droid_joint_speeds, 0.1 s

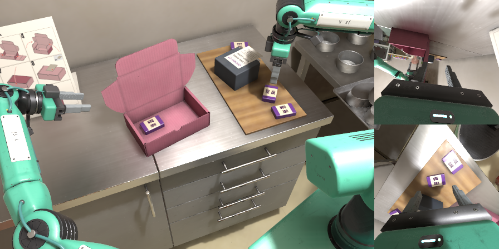R joints 142 56 -126 107 -62 91 7, 517 -332 123, 0 1 -100, -58 81 0, 81. L joints 94 31 -77 43 -39 91 -76, 768 215 134, -7 -86 -50, 100 -8 0, 48. Torso joints 444. Base. Camera 48 333 786, 54 -36 -76, -60 -80 -4

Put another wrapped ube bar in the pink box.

[-0.05, 0.02, -0.01, 0.04, -0.05, -0.06, 0.02, 0.26, 0.00, 0.00, 0.00, 0.00, 0.00, 0.00, 0.00, 0.57, -0.001, 0.000, 0.000, 0.00]
